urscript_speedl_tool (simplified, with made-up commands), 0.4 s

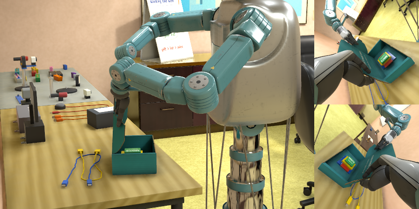R -149 437 1879, -18 98 -2, 1 -2 -100, 0, tips 15 34 123, 17 53 122, 7 43 65. L -137 436 1640, -17 98 0, 8 1 -100, 7, tips 14 -28 126, 16 -56 126, 6 -43 75. Base. Camera 1416, 0 23 97, 100 2 0

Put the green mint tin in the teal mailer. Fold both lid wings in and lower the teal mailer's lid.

right: speedl(in_tool([0.045, 0.043, 0.009, 0.02, -0.30, -0.03]), a=5)
right: rq_move(255)
right: set_thumb([-0.001, 0.003, -0.001])
right: set_index([-0.001, -0.007, -0.002])
right: set_middle([0.000, 0.003, -0.002])
left: speedl(in_tool([0.046, -0.044, 0.008, -0.02, -0.30, 0.02]), a=5)
left: rq_move(255)
left: set_thumb([0.003, -0.022, -0.010])
left: set_index([0.005, 0.034, -0.013])
left: set_middle([0.000, 0.000, -0.008])
set_base([0.000, 0.000, 0.000])
